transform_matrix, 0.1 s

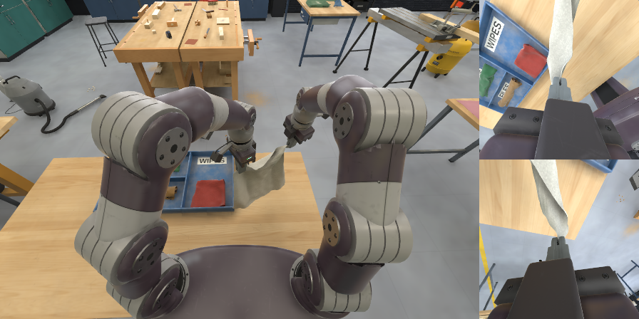R 507 -198 1161, 18 -1 -98, 85 50 15, 2. L 390 -5 1162, -1 -1 -100, -87 -50 1, 2. Base. Head 0 52. Camera 18 -1 1689, 61 0 -79, 0 -100 0
right matrix: -0.493 0.851 0.178 0.507 0.865 0.502 -0.005 -0.198 -0.094 0.152 -0.984 1.161; gripper: 0.002
left matrix: 0.500 -0.866 -0.007 0.390 -0.866 -0.500 -0.009 -0.005 0.004 0.011 -1.000 1.162; gripper: 0.002
base: 0.000 0.000 0.000
head: 0.000 0.909

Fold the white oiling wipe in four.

right matrix: -0.493 0.852 0.179 0.507 0.865 0.501 -0.005 -0.198 -0.094 0.152 -0.984 1.161; gripper: 0.000
left matrix: 0.499 -0.866 -0.007 0.390 -0.866 -0.499 -0.009 -0.005 0.004 0.011 -1.000 1.162; gripper: 0.000
